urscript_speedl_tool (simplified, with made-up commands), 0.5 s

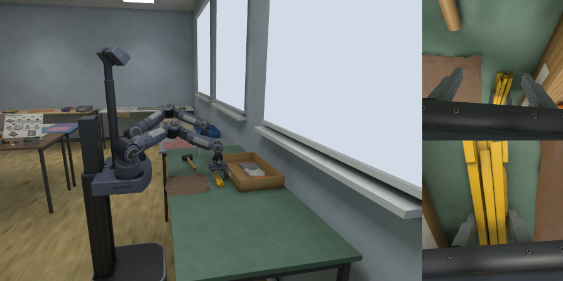R 43 673 1576, 0 100 0, -98 0 -19, 46. L -35 569 1765, 6 94 -34, 98 1 20, 90. Base. Camera 688, 0 25 97, 100 0 0

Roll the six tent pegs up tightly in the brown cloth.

right: speedl(in_tool([0.001, 0.003, 0.000, 0.01, -0.01, 0.00]), a=5)
right: rq_move(158)
left: speedl(in_tool([0.000, 0.000, 0.000, 0.00, 0.00, 0.00]), a=5)
left: rq_move(47)
set_base([0.000, 0.000, 0.000])
